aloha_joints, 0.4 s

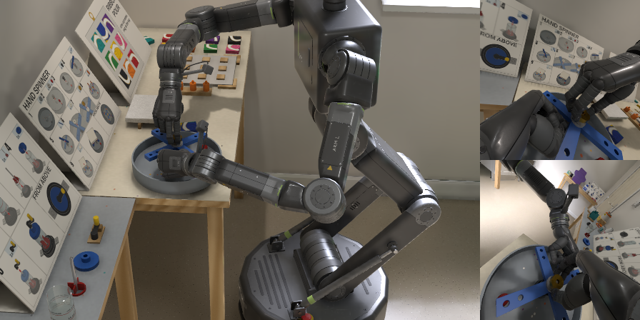R joints 76 22 -78 95 79 -61 -7, 457 51 111, -1 -1 -100, 25 97 -1, 20, tips 13 29 124, 24 66 125, 7 64 124, -9 40 60, -21 40 55. L joints 27 44 -38 103 86 -36 30, 466 85 73, -15 -85 -50, -98 17 0, 0, tips 21 -44 80, 18 -41 122, 6 -44 74, -10 -41 66, -22 -39 60. Torso joints 282. Base. Camera 571 1677 1162, -15 -81 -57, -98 18 0
[0.478, 0.773, -0.667, 1.806, 1.496, -0.629, 0.530, 0.00, 0.021, -0.044, 0.080, 0.018, -0.041, 0.122, 0.006, -0.044, 0.074, -0.010, -0.041, 0.066, -0.022, -0.039, 0.060, 1.330, 0.390, -1.355, 1.653, 1.383, -1.058, -0.116, 0.21, 0.013, 0.029, 0.124, 0.024, 0.066, 0.125, 0.007, 0.064, 0.124, -0.009, 0.040, 0.060, -0.021, 0.040, 0.055, 0.282, 0.000, 0.000, 0.000]

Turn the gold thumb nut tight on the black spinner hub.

[0.480, 0.770, -0.671, 1.809, 1.487, -0.629, 0.539, 0.00, 0.021, -0.044, 0.080, 0.017, -0.044, 0.123, 0.006, -0.044, 0.074, -0.010, -0.040, 0.067, -0.022, -0.039, 0.060, 1.298, 0.326, -1.380, 1.860, 0.775, -1.371, 0.986, 0.06, 0.018, 0.039, 0.121, 0.023, 0.060, 0.123, 0.006, 0.061, 0.123, -0.010, 0.041, 0.057, -0.021, 0.041, 0.052, 0.281, 0.000, 0.000, 0.000]
